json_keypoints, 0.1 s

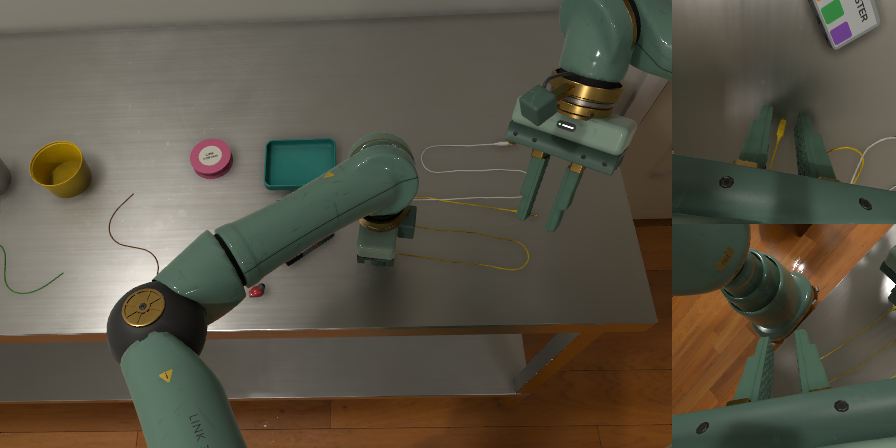R 465 -36 207, -55 25 -80, 61 77 -18, 22. L 528 130 12, 0 0 -100, 97 -23 0, 22. Camera 178 182 811, 44 1 -90, -9 -99 -5
{"right": {"points": [530.4, -65.4, 303.4, 452.1, -51.8, 211.0, 477.7, -19.8, 203.5]}, "left": {"points": [528.0, 130.5, 132.3, 548.6, 125.4, 12.3, 507.4, 135.2, 12.3]}}

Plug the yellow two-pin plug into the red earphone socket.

{"right": {"points": [530.3, -65.3, 303.4, 452.1, -51.7, 211.1, 477.6, -19.6, 203.6]}, "left": {"points": [528.6, 130.5, 132.7, 538.5, 128.0, 12.8, 518.7, 132.7, 12.7]}}
